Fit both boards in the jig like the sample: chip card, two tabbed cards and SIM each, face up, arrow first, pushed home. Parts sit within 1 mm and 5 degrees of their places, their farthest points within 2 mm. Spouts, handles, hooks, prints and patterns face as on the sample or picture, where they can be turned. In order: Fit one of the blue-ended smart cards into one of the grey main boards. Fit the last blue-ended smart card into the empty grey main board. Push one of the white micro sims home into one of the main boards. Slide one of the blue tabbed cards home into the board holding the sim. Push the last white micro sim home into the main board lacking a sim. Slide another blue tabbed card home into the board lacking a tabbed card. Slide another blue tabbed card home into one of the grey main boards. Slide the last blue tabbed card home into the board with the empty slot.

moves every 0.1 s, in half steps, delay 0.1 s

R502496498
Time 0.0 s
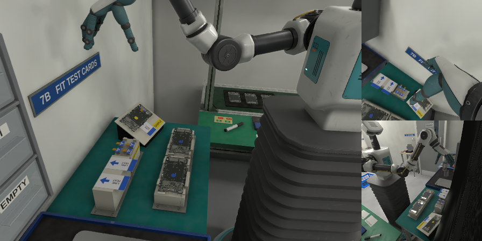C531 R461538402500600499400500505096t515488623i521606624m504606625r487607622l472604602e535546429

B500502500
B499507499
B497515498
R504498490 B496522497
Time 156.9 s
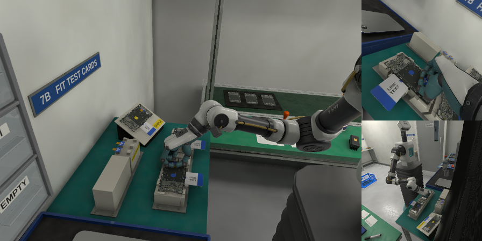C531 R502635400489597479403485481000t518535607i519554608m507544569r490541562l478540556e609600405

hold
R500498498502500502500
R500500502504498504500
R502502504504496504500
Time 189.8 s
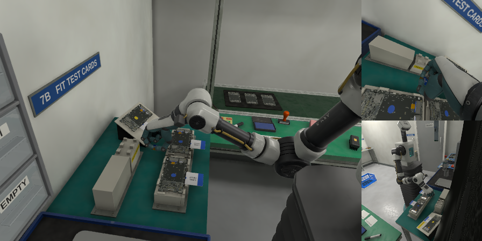C531 R487623406485598489405489528000t517535606i519555608m507544570r490540562l479540556e590608388

R565536474500436500500
R563546474498446500500
R541544483498468500500
R514534494500488500500
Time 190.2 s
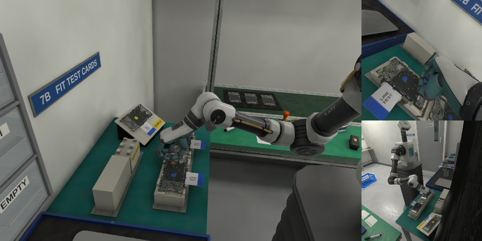C531 R500630401491598484402489483000t517535606i519555608m507544570r490540562l479540556e605601404

R500518498500498500500
hold
hold
R500498500
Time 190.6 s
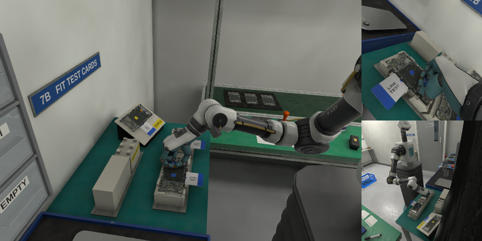C531 R502635400492598483403488478000t517535606i519555608m507544570r490540562l479540556e607601403

hold
hold
R498498500
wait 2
R498498498
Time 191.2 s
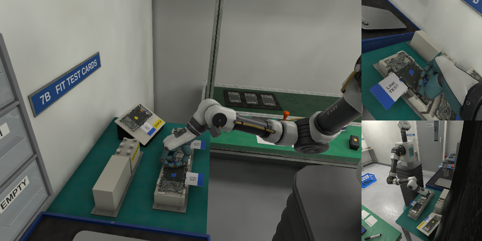C531 R502635401492598483403489478000t517535606i519555608m507544570r490540562l479540556e607601404

R500500500500498502500
R502502504502496504500
R502502508496496504500
R500500504484498499500
R500498504482500497500
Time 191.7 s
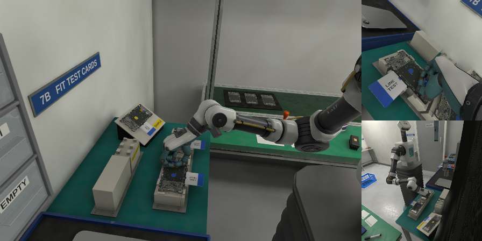C531 R502636402491598482404486476000t517535606i519555608m507544570r490540562l479540556e608600405

R500498502
R500498502498500496500
R498498500498500490500
R498498498499498484500
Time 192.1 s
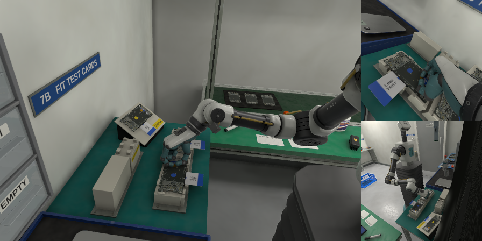C531 R502636402493596474404487477000t517536606i519555608m507544570r490540562l479540556e607598409

R498498498501498484500
R498496498504498486500
R500498498506500488500
R502498498506502498500
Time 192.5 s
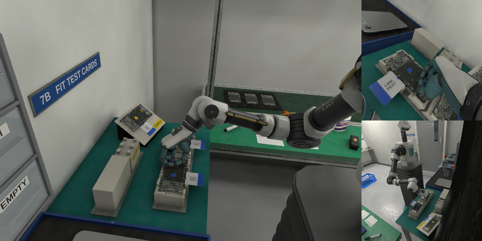C531 R502636402503597475403497476000t517535607i519555608m507544570r490540562l479540556e602599407

R502498498506504514500
R504498498505508520500
R504496498506514514500
R500496498504520504500
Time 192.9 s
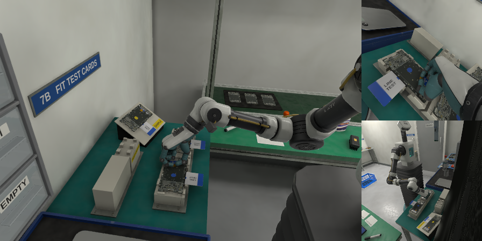C531 R502636403497598479403492479000t517535606i519555608m507544570r490540562l479540556e606600406

R496498498502524500500t501502499r500501499
R496498500500524498500
R498498500500524498500
R498498500500526498500
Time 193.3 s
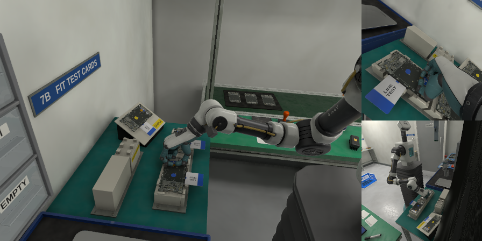C531 R502636403492598481401491495000t517536606i519555608m507544570r490541562l479540556e608602402

R498498502500526498500
R498498502500524498500
R498498504502518498500
R498498502502512498500
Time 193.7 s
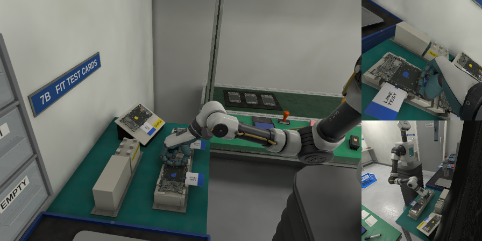C531 R502636404490598482401492513000t518535606i519555608m507544570r490541561l479540556e608605396

hold
R498498498502502500500
hold
R500498498
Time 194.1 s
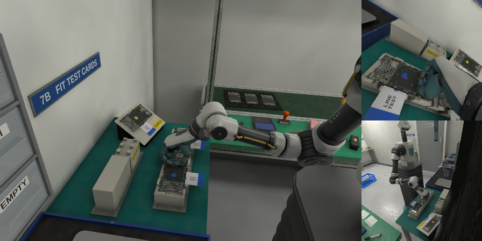C531 R501636404490598484402493518000t518535606i519555608m507544570r490541561l479540556e607607394

Rt500501500
Rt501500500i500500501
Rt500498500i500502500
Rt500495501i499504500
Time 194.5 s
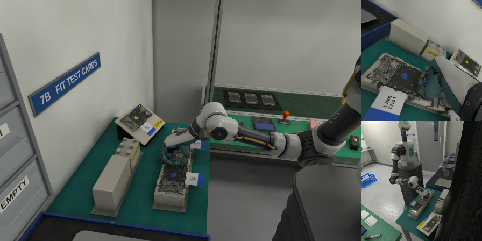C531 R501636404490598484402493518000t518535607i519555608m507544570r490541561l479540556e607607394

Rt500497500
Rt500499500
Rt500501500i500501500
hold
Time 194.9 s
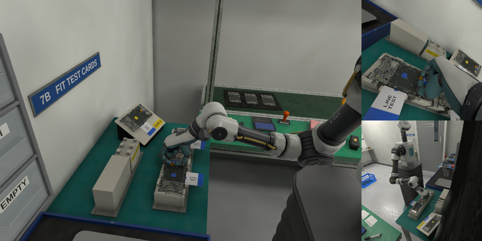C531 R501636404490598484402493518004t518533606i518558608m507544570r490541561l479540556e607607394

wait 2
R498498498500496496500
R498498496502490488500
R498498494504488486500i500502500r500500501
R498500496m500500501l500500501
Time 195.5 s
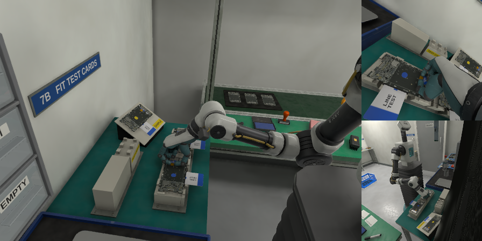C531 R501636404494599485401496515003t518534606i518559608m507544570r490541561l479540556e605607394

R500500500m500500503r500500502l500500502
R502500504500500498500
R502500504t499499500
R502500506i499501500r500499501l500499501
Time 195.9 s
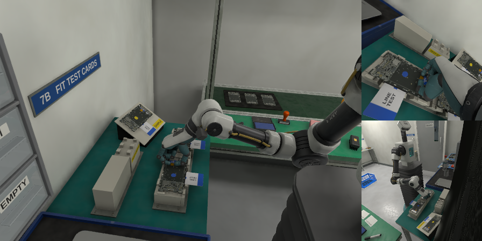C531 R501636404498599486401500512003t518534606i518560608m507543572r490541563l478540558e603607394

R500498506
R500498506
R500498506
R502500504
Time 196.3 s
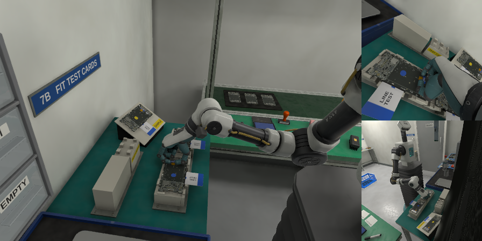C531 R502636406498599486401500512004t518533606i518561608m507544573r490540564l478539559e603606396

R502500506
R502500506
R502500506t498500501
hold
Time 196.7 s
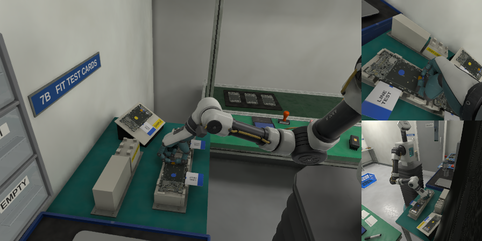C531 R502636407498599486401500512005t519533606i518562608m507544573r490540564l478539559e603605397

hold
R500500498t497498501i499501500
R500498494t497497501m499500501r500500501
R500494492l501500501
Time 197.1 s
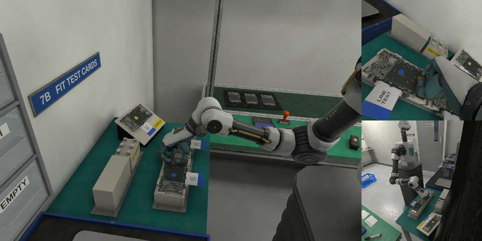C531 R502636407499599486401500512004t518533606i518562608m507544573r490540564l478539559e603605397

R500490492i500500499r500500501
R500484498t499497501m500500501
R500478504t500499500
Rt501501499r500500501
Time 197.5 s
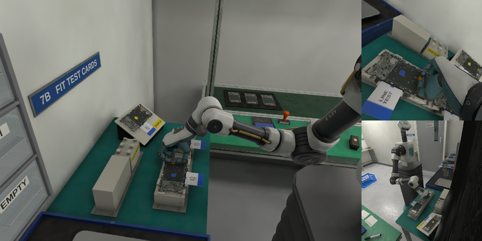C531 R502635406499599486401500512008t516531607i518562607m506543574r490540565l479539559e603605397

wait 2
Ri500500501
Rt501501500
R500500496t501504499i501497499m500500499r500500499l500500499
R498504492t501501500i500499500m500500501r499500500l499500500
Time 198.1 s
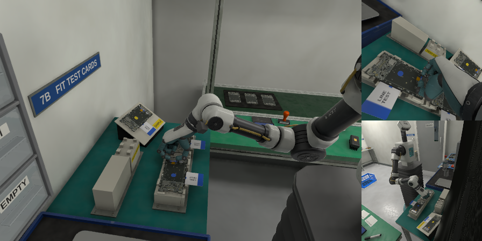C531 R502633407499599486401500512007t517532606i518563608m506543574r491540566l479539560e603604399

R498506490t501504498i501495498m500500499r500500499l500500499
R498506490t500499500i499500500m500500501r500500501l500500501
R500508494t500503499i500496499m500500499r500500499l501500499
R500508496t499498501i499501501m500500501r500500501l500500501
